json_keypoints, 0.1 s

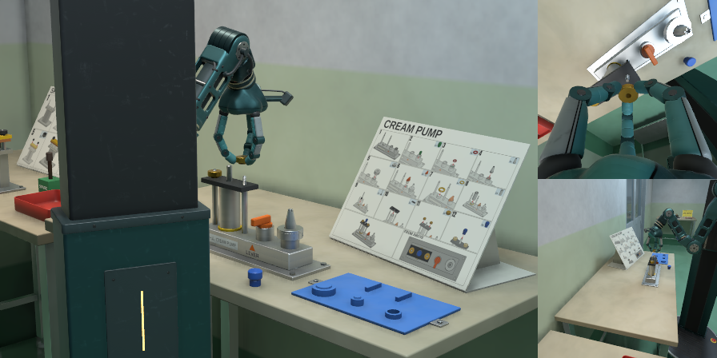R 191 -316 1059, 0 0 -100, -72 70 0, 23, tips 0 -19 152, 17 10 152, -18 10 152. Base. Camera -1422 312 1397, 90 -38 -22, -39 -92 0
{"arm": {"points": [190.9, -316.1, 1179.0, 207.0, -330.6, 1059.1, 175.9, -300.5, 1059.0], "thumb": [0.0, -18.8, 152.0], "index": [17.5, 10.1, 151.7], "middle": [-18.0, 10.4, 152.0]}, "base": [0.0, 0.0, 0.000]}

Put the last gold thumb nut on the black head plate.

{"arm": {"points": [190.6, -316.2, 1173.4, 200.8, -326.1, 1053.4, 180.5, -306.1, 1053.4], "thumb": [0.0, -8.8, 147.5], "index": [5.2, 3.0, 145.5], "middle": [-5.7, 2.8, 145.9]}, "base": [-0.2, 0.0, 0.000]}
